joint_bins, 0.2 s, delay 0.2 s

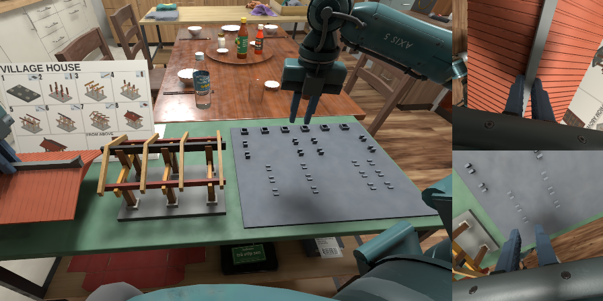R joints 92 74 -76 110 -84 105 -106, 397 -364 222, 0 0 -100, -60 -80 0, 21. L joints 104 29 -114 60 -71 82 -84, 597 245 157, 0 0 -100, 93 -37 0, 11. Torso joints 315. Base. Head -26 43. Camera 104 -36 498, 66 -32 -68, -44 -90 0

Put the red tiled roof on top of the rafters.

128 128 128 128 128 128 128 49 128 128 128 128 128 128 128 0 128 128 128 128 128 128
